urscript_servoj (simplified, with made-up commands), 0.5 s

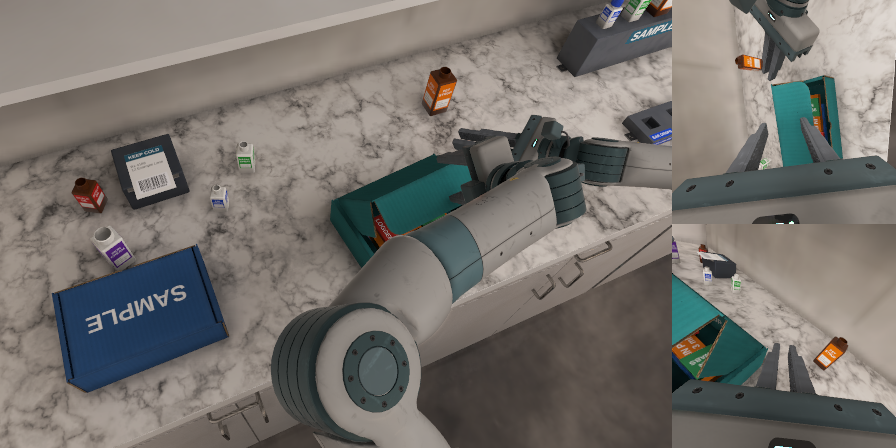R joints 82 62 -82 116 39 -45 42, 748 -284 128, 85 27 -45, 40 -89 22, 16. L joints 119 6 -102 100 76 -67 3, 652 -139 215, 62 -22 -76, -76 6 -64, 60. Torso joints 648. Base. Camera 385 333 872, 39 -33 -86, -57 -82 5
right: servoj([1.4302, 1.0830, -1.4355, 2.0204, 0.6824, -0.7832, 0.7244])
right: rq_move(223)
left: servoj([2.0818, 0.1034, -1.7733, 1.7442, 1.3287, -1.1648, 0.0549])
left: rq_move(135)
set_torso([0.648])
set_base([0.000, 0.000, 0.0000])

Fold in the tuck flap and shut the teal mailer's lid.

right: servoj([1.6433, 0.9671, -1.6132, 1.7015, 1.3752, -0.6690, -0.0305])
left: servoj([2.0821, 0.1036, -1.7715, 1.7437, 1.3292, -1.1657, 0.0544])
set_torso([0.647])
set_base([0.000, 0.000, -0.0001])
